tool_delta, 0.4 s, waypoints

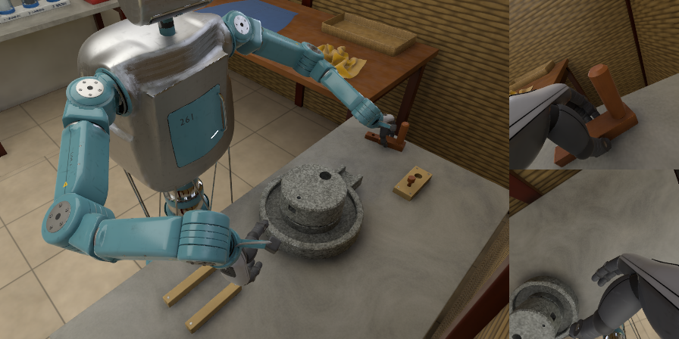R 0 595 410, 42 43 80, -19 90 -38, 77, tips 15 1 124, 21 92 125, 4 93 125. L 471 844 1036, 30 95 -6, -55 12 -83, 32, tips 15 -23 124, 21 -69 125, 4 -70 125. Base. Camera 863, -1 69 72, 100 1 0

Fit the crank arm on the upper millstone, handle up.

R500500500500500500499t500501500i500500500m500500500 L502499491500500500485t500490498i499508499m500503499 B500500500
